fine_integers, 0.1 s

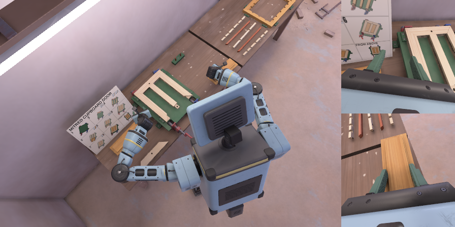R 698 -306 909, 32 -68 -66, -91 -42 0, 54. L 542 395 1004, 73 10 -67, 14 -99 0, 62. Base. Camera -66 327 2360, 36 -9 -93, -32 -95 -3
69825,-30568,90891,21283,-13525,9538,5432,54157,39479,100444,-28156,-2026,-12501,6173,0,0,0

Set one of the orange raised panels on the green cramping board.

69000,-29695,96653,21342,-13449,9567,4162,54151,39495,100449,-28155,-2031,-12499,6173,-8,3,-1
